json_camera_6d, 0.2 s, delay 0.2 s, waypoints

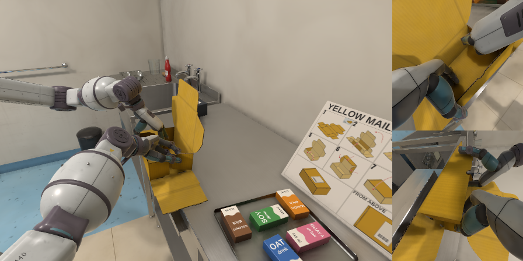R -74 105 810, 83 46 32, -8 -47 88, 0, tips 17 49 153, 30 65 155, 5 67 153. L -207 63 947, -25 87 42, -96 -18 -19, 75, tips 21 -7 153, 30 -101 154, 6 -105 154. Base. Camera 523, -2 -89 -46
{"right": {"position": [-0.074, 0.105, 0.810], "rotation": [-0.550, 0.757, 0.354, -0.077, -0.468, 0.880], "gripper": 0.000, "thumb": [0.017, 0.049, 0.153], "index": [0.030, 0.065, 0.155], "middle": [0.005, 0.067, 0.153]}, "left": {"position": [-0.207, 0.063, 0.947], "rotation": [0.087, 0.456, -0.886, -0.965, -0.182, -0.189], "gripper": 0.075, "thumb": [0.021, -0.007, 0.153], "index": [0.030, -0.101, 0.154], "middle": [0.006, -0.105, 0.154]}, "base": [0.000, 0.000, 0.000]}

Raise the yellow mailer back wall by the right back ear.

{"right": {"position": [-0.071, 0.119, 0.814], "rotation": [-0.567, 0.754, 0.330, -0.088, -0.454, 0.887], "gripper": 0.000, "thumb": [0.024, 0.077, 0.142], "index": [0.029, 0.045, 0.146], "middle": [0.006, 0.060, 0.150]}, "left": {"position": [-0.208, 0.073, 0.953], "rotation": [0.081, 0.461, -0.884, -0.954, -0.221, -0.202], "gripper": 0.076, "thumb": [0.021, -0.010, 0.153], "index": [0.030, -0.104, 0.155], "middle": [0.006, -0.105, 0.154]}, "base": [0.000, 0.000, 0.001]}
